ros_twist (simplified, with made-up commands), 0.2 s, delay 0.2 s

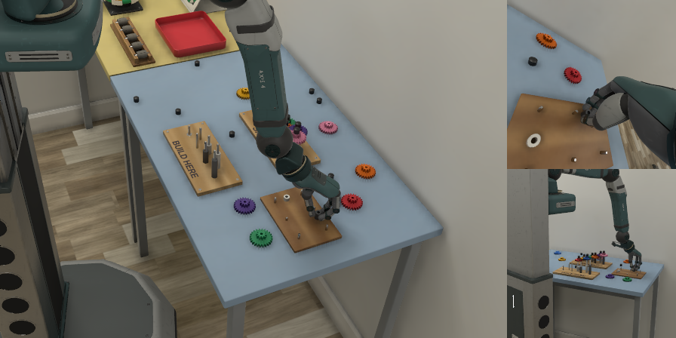R 606 -125 30, 0 0 -100, 97 -25 0, 6, tips 15 36 125, 24 57 125, 6 56 126. Base. Camera 280 -1133 1096, 12 73 -67, 99 -12 6

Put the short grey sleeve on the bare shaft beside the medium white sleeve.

twist: {linear: {x: -0.054, y: 0.120, z: 0.084}, angular: {x: 0.00, y: 0.00, z: 0.18}}
gripper: {position: 0.000}
thumb: {thumb_x: 0.000, thumb_y: 0.000, thumb_z: 0.000}
index: {index_x: 0.000, index_y: 0.000, index_z: 0.000}
middle: {middle_x: 0.000, middle_y: 0.000, middle_z: 0.000}
cmd_vel: {linear: {x: 0.000, y: 0.000}, angular: {z: 0.00}}
